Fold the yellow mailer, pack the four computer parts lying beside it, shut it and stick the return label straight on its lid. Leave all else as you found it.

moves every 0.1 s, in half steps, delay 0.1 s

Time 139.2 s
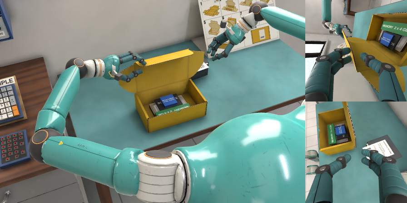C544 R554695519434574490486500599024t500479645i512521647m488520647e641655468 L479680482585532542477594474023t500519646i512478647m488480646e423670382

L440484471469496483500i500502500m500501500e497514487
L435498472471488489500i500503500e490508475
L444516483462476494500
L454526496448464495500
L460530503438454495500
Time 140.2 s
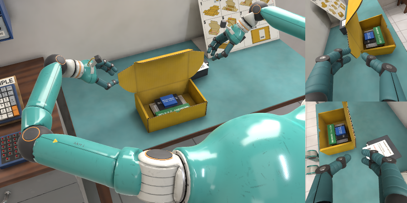C544 R553695519434574490486500599024t500479645i512521647m488520647e641655468 L455689479565560546533533411024t500521646i512480646m488480646e420661377

L467530510439456497500
L482520506462472499500
L494506502487490500500
hold
L500500500
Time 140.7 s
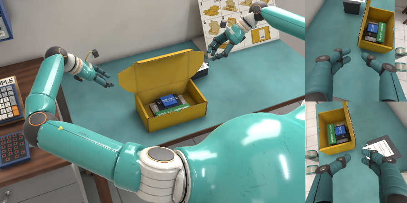C544 R553695519434574490486500599024t500479645i512521647m488520647e641655468 L449695480556574537555500417024t500521646i512480646m488480646e423655384

hold
hold
hold
L501500502
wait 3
R483502498t500501500i500497499m500497499 L515500506t500497499i500501500m500501500
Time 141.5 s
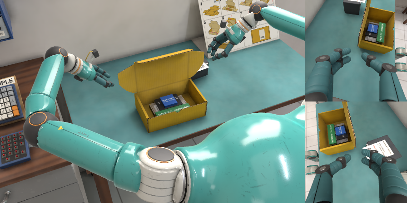C544 R553695519434574490486500599024t500479645i512521647m488520647e641655468 L449695480556574538555500417024t500521646i512480646m488480646e423655384

R467502493500498500500t500504499i500495498m500495498 L529500515t500494498i500504499m500504499
R461502492t500501500i500498499m500498499 L538500519t500498500i500501500m500501500
R464502493500498500500t500503499i500497499m500497499 L538500516500502500500t500496499i500503499m500503499
R463502491t500499501i500501501m500502501 L536500517t500502501i500500501m500499501
R465502491500498500500t500502501i500498501m500498501 L533502517t500498501i500503501m500503501
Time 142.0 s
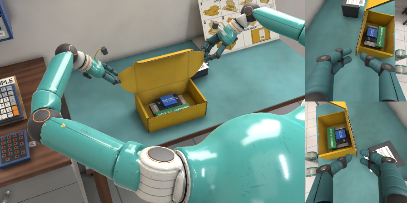C544 R545696517434574489484500599017t500482644i512517646m488516646e636656470 L457695484556574537555501416017t500517645i512482646m488483646e425656387

R478502494t500503501i500497501m500497501 L520502510498502501500t500497501i500504501m500504501
Rt500504500i500496500m500495500 L507500502t500495500i500505500m500505500
Rt500505500i500495500m500495500 Lt500495500i500506500m500506500
Rt500505500i500495500m500495500 Lt500495500i500506500m500506500
Rt500505500i500495500m500495500 Lt500495500i500506500m500506500
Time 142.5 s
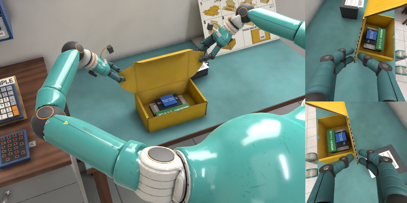C544 R541696516434574489483500599009t500487645i512513647m488512647e633657471 L461695486556574536554500416007t500512646i512488647m488488647e426656390

Rt500505500i500495500m500495500 L500500500t500495500i500506500m500506500
Rt500505500i500495500m500494500 Lt500499499i500501499m500502499
Rt500501500i500497500m500498500 Lt500495497i500503498m500505497
R500500500t500505497i500497498m500495497 Lt500490494i500506496m500509495
Rt500510495i500495497m500491496 Lt500487494i500509496m500511495
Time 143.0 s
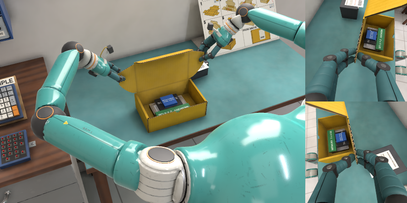C544 R541696516434574489483500599001t500490646i512507647m488509648e633657471 L461695486556574536554500416000t500509645i512493646m488491647e426656390

Rt500513493i500493496m500489494 Li500508497
Rt500512494 Lt500489495i500507497
Rt500512494i500493497m500489495
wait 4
R500498497501504502500 L502500496502496499500
R504500479504520505500 L511500481506480498500e479486456
R507500459505536509500 L524502466510466497500
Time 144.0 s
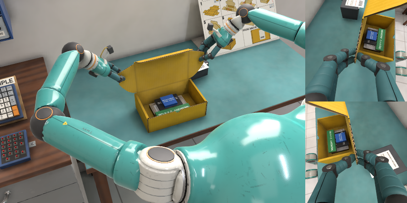C544 R541696516433574492486499599000t500492645i512506646m488508647e634657471 L461695486555574539557501418000t500508645i512494646m488492646e426656389

R503502445506542511500 L534502459512460496500
R494502444506542511500 L540504464512460496500
R485504448506536511500 L546506474512464496500
R480506455509532511500t500511495i500490496 L547506479512468496500i500510496
R477510457507528509500 L545510483512472499500i500512495m500507497
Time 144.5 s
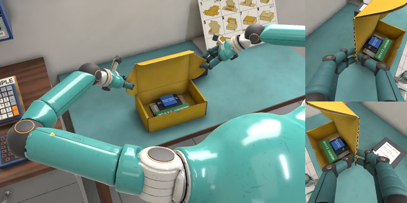C544 R541697504429567522524493597000t500492645i512509646m488506646e650650462 L469695477538567564582507443000t500508644i512491646m488494645e419649371

R475512458506526508500m500493498 L546514487511474501500
R475514464509524508500 L544514491513476500500i500512496m500504499
R474518467512524509500i500488496m500496499 L544518491513478500500
R476522466513520507500 L542524493514480502500e502558522
R483528468512512506500 L535528490514486505500
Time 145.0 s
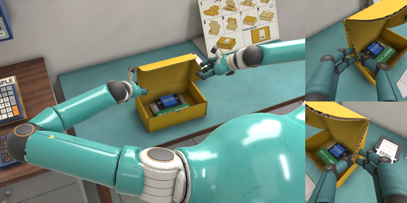C544 R537699495433558546549487587001t500491645i512514647m488504646e650654463 L478698473520558579594512467001t500509645i512486648m488495645e419651370

R488534471511506504500 L527534486512494503500
R496540472510500503500i500482494m500496498 L523540484510502503500t500489495i500518493m500503499
R500542474508496504500 L518542484508506504500t500492496i500514495m500502499
R498528484504494502500 L514528492t500497499i500506499m500501500
Lt500501500i500501500m500500499
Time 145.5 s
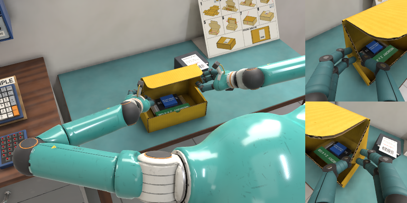C544 R537706488433549556554481582003t500491645i512516648m488506646e650666463 L482705467514549586595518474003t500509645i512483648m488493646e418664369

L506506505498504501500t500502500i500499500m500499500
Lt500503500i500499500m500498500
R493508498 Lt500504500i500498499m500496500
Lt500509500i500496498m500489500
Li500498498
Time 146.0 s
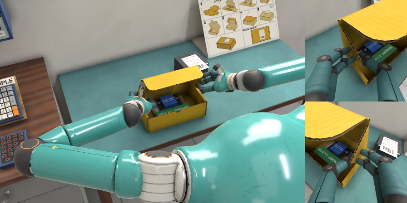C544 R537707488433548556554481582003t500491645i512516648m488506646e650668462 L484706467515550586594519473012t500513646i512478648m488490646e419665369

Li500500498
hold
Ri500480492m500496498 Li500502499
Li500503499
hold
Li500503500
L500500497i500503500
L505502481500506500500i500504500
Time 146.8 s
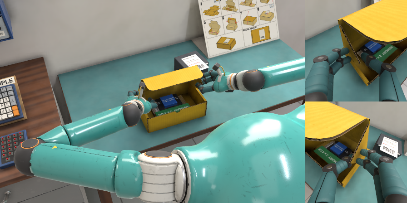C544 R537707488433548556554481582003t500491645i512517648m488506646e650668462 L484706468515550585594519473024t500520646i512476646m488481646e419665369

L507504464500512500500t500506500i500498500m500494501
L494500456500512500500t500514500i500489500m500486501
L471494456500510500500i500487499m500487500
Ri500479492m500497499 L446486463500508500500i500492500
L435480472497508500500i500499500
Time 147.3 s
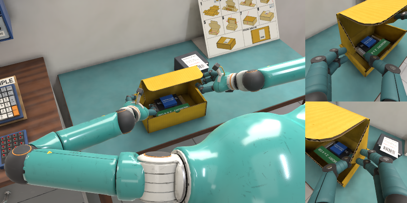C544 R537707488432548555554481582003t500491645i512516648m488506646e650668462 L482706459521550584592519465044t500531646i512468647m488471647e416660359

L452472487494512502500
L478466502491518505500
L492462509489522506500e510444503
L500460513489522506500e509452511
L507462515491522505500e506470518
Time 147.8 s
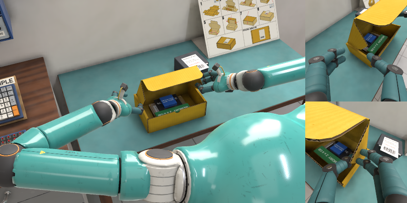C544 R537707488432549555554481582003t500491645i512516648m488506646e650668462 L472698456531555577585520452050t500534646i512467647m488467646e417644349

L511468514489522506500e503482520
L513460517488524507500e502490529
L519452521483532508500e504494548
Rm500498500 L522440526482542509500e509490567
R497506500 L528430529480546510500
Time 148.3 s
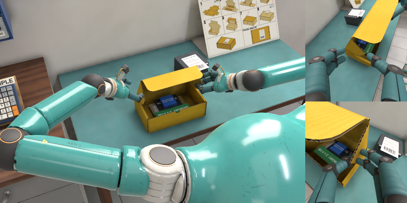C544 R537707488432549555554481582003t500491645i512516648m488506646e650668463 L475687460543566562571518432050t500534646i512467647m488467646e419639357

L526440523483540508500
L515466513491522505500
hold
hold
hold
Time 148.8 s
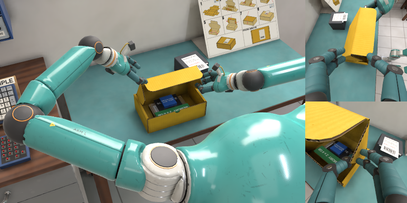C544 R537707488432549555554481582003t500491645i512516648m488506647e650668463 L481675464553575541549513414050t500534646i512467647m488467646e422637371

hold
hold
L497500500
hold
hold
L535512516506500501500
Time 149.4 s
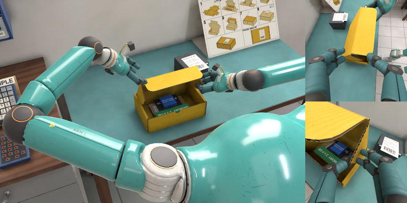C544 R537707488432549555554481582003t500491645i512516648m488506647e650668463 L480675464553574541549513414050t500534646i512467647m488467646e421637371

Rt500517492i500469485m500494498 L570522532511500504500
Rt500519490i500467484m500492497 L578524536516500508500
L562520528522498508500e514496535
Ri500468484m500493497 L537524515530500510500e505496509
Ri500470485 L515526503540502512500e495496484
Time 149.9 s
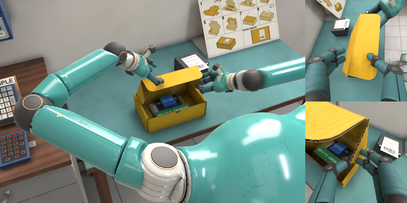C544 R537707488432549555554482582002t500491646i512516648m488505647e650668463 L496681472548571552548528417050t500534646i512467647m488467646e424637380

Ri500468484m500494497 L506526498539502511500e492502481
Ri500469484 L502530503521502504500e496508495
Ri500468483 L496534511500500500500t500501500e501510512
Ri500469484 L491538517475498494500
L490536520461496489500
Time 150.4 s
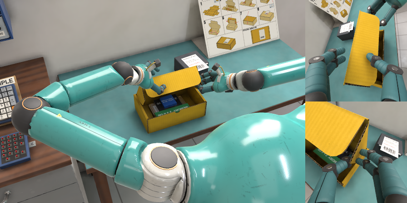C544 R537707488433549555554481582002t500491646i512516648m488505646e650668463 L497688473546563562546543422049t500533645i512467647m488467646e424638379

L493532518462498487500
Rt500513494i500478491m500496499 L495528514469500489500t500501500
R498508497t500503499i500495499m500499500
R496510495t500499500i500501500m500501500
R496510495t500498500i500502500m500502500 L498502501500500500500t500500501
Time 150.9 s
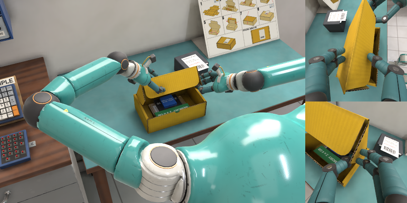C544 R537707487432549555554481582003t500490646i512516648m488506647e650668463 L496695476551573545549518415051t500535645i512467647m488467646e426641387

R496510495499496498500t500496499i500503499m500503499 Lt500501500
R498510497499496498500t500494499i500503499m500507499 Lt500496500i500503500m500502500
R501508492500496497500t500491500i500506499m500513500 Lt500493499i500504500m500504500
R512506476502490499500i500504498m500511500
R525504468500486500500m500506500 Lt500494499i500504499m500505499
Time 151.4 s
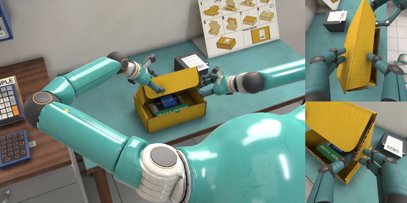C544 R537709485431550553550481584021t500482645i512525648m488516646e650669462 L496695476552573544549517415049t500534645i512469647m488467647e426642387

R545496480500488500500i500499499m500501500 L500502500
R562488502502492499500i500497500 L500508497501500502500t500497500i500501500m500504500
R576484527503494498500i500494500 L502524493507500502500t500498500i500499500m500503500
R574482544510492490500 L505540486515500506500t500499500
R544486557523482477500 L505544481522500508500i500498500m500503500
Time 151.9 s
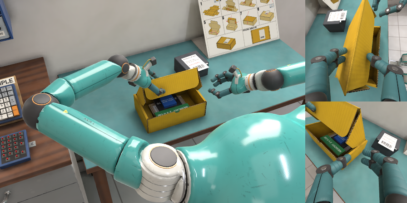C544 R552707485428550547542478588023t500480646i512521646m488519646e664658452 L496698475551572547549522415047t500533645i512472646m488467647e426642386

R513490563534474469500 L505540481526500510500m500502500
R500492571541470461500 L507540479527500509500t500499500
R498490580547466453500 L508542478527500509500t500499500
R499490584552462450500e464472528 L508538481522500506500e493530491
R498490585554460448500 L507534482515500503500e488554484
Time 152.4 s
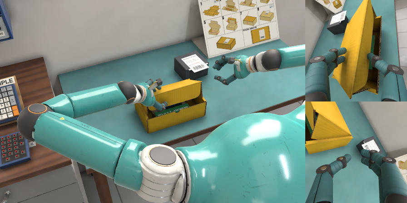C544 R556704503434558548504439579022t500480646i512519646m488519646e663648452 L498707470545562564546546424050t500535645i512470646m488466647e423646381

R499490587554460448500 L508526481500500500500e490544487
R499492584552460450500 L509520475485500497500t500495499i500501500m500507499e499506498
R500488558539472465500 L508502484475500497500t500492499i500504500m500512498
R501498524 L506498488464502500500t500490498i500506499m500518497
R502502503504498495500 L505492494458504502500t500496500i500502500m500511499e521456534
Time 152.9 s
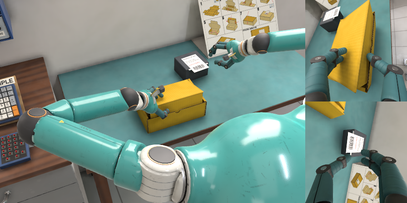C544 R556702523442562554455421543022t500480646i512519646m488519646e653642459 L500711465545568558545538420046t500532645i512472646m488464647e422649381

L505490496457506503500t500498500e517490535
R500500500500500500500 L505492496447508503500m500503500e522508548
R499502498 L506492495435510505500t500505501i500493501m500497501e537510570
L509494493451508502500m500496501e533502555
L508516491477504500500m500496500e516508528
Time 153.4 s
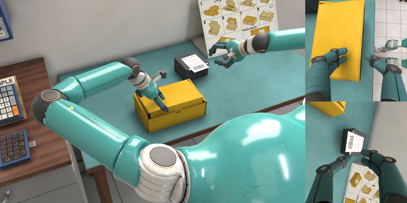C544 R556701523443562554455422542022t500480646i512519646m488519646e653642459 L501709463544588517538498408044t500531645i512471646m488469647e429645393

L504528492t500502500
L502532493
L501522494
L500506497m500502500
L492464499498500501500
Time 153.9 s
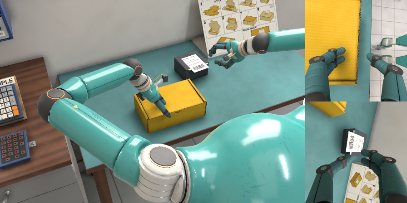C544 R556702523443562554455422542022t500480646i512519646m488519646e653642459 L502714462544589512538494408050t500534645i512467647m488465646e431647396

L481418502498500504500t500497500i500503500m500503500
L472408526498502520500t500495500i500505500m500505500
L466434557493502541500t500495500i500505500m500505500e554442554
L462450582490504559500t500495500i500505500m500505500e589436583
L459454590489504564500t500495500i500505500m500505500
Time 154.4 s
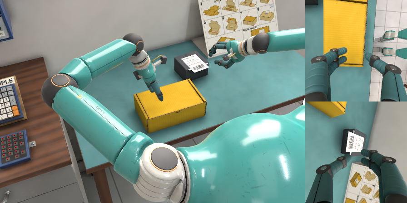C544 R556701523443562554455421542022t500480646i512519646m488519646e653642459 L495697469525596508537498407041t500529646i512472647m488471647e436638400

L472468562493502546500t500495500i500505500m500505500
L488486524499500521500t500495500i500505500m500505500
L495498504t500495500i500505500m500505500
Lt500495500i500505500m500505500
Lt500495500i500505500m500505500
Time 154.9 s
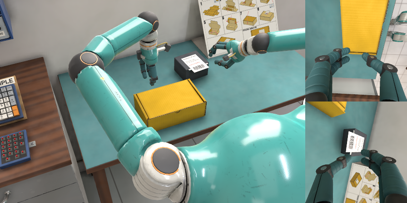C544 R556701523443562554455422542022t500480646i512519646m488519646e653642459 L489692479499600504536504407026t500522645i512479647m488478646e452630413

Lt500495500i500505500m500505500
R501500502 Lt500495500i500505500m500505500
R501500502 L501500502t500495500i500505500m500505500
Lt500495500i500505500m500505500
Lt500495500i500505500m500505500
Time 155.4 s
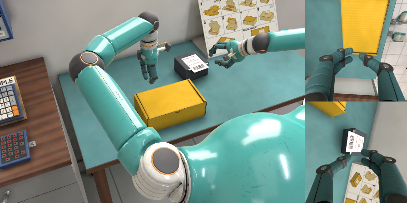C544 R557701523443562554455422542022t500480646i512519646m488519646e653642459 L490692480499600504536504407011t500514645i512486647m488485647e452630413

L502500499t500495500i500505500m500505500
Lt500495500i500506500m500505500
R497514500502500503500 Lt500495500i500506500m500505500
R488550497507500509500 Lm500505500
R478576494513500513500 Li500502499m500501499
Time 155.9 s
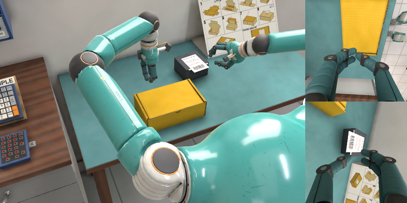C544 R556704523442560555456420541022t500480646i512519646m488519646e653643459 L490692479499600504536504407000t500507646i512494647m488492647e452630413

R475576497513500513500 Lt500493497i500506498m500506498
R475560504509500511500 Lt500486492i500512494m500511495
R471534515505500506500 Lt500481489i500516492m500515493
R468516524 Lt500489494i500510495m500508496
R468506527 Lt500496498i500504498m500502499
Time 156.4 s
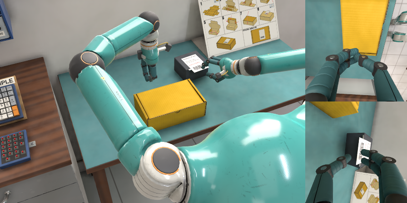C544 R549719525437550559463414535022t500480646i512519646m488519646e650662463 L490692480499600504536504407000t500502644i512498646m488497645e452630413

R474504522 Lt500501500i500499500m500498500
R485500514 Lm500499500
R498500504501500502500
Li500501500
Rt500506499i500496500m500496500
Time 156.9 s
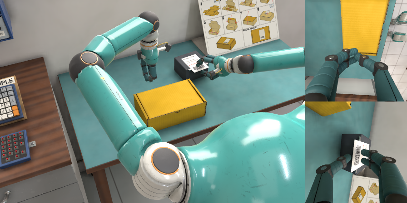C544 R544720529437550559464413534022t500480646i512519646m488519646e645664466 L490692480499600504536504407000t500504644i512496646m488495645e452630413

Rt500506499
Rt500505500i500496500m500495500
Rt500504500i500496500m500495500
Rt500504500i500496500m500495500 Lm500501500
Rt500504500i500496500m500495500
